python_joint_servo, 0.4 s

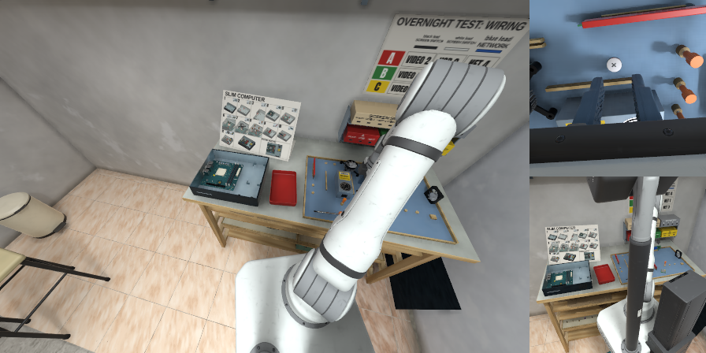R joints 44 31 110 0 39 66, 420 -344 913, 0 1 -100, -94 33 1, 29. Torso joints 505. Base. Camera 1 140 1536, 64 -8 -76, -12 -99 0
arm.servo_j([0.763, 0.542, 1.926, 0.004, 0.680, 1.146])
arm.gripper.move(0.029)
torso.move(0.505)
base.move(0.000, 0.000, 0.000)

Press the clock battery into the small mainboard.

arm.servo_j([0.771, 0.580, 1.919, 0.002, 0.648, 1.139])
